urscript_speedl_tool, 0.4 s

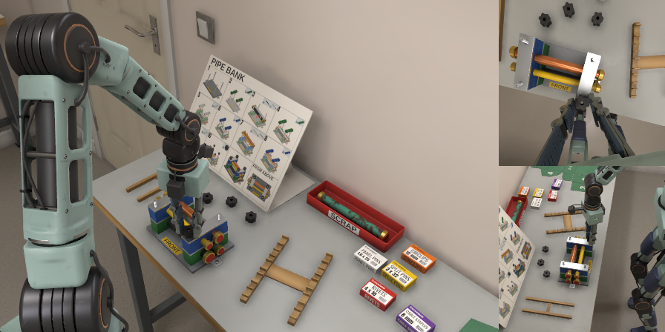R -138 848 832, 0 100 0, 95 0 -31, 30. Base. Camera 974, 0 63 78, 100 0 0

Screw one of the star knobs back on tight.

speedl(in_tool([0.000, 0.000, 0.000, 0.00, 0.01, -0.17]), a=5)
rq_move(173)
set_base([0.000, 0.000, 0.000])
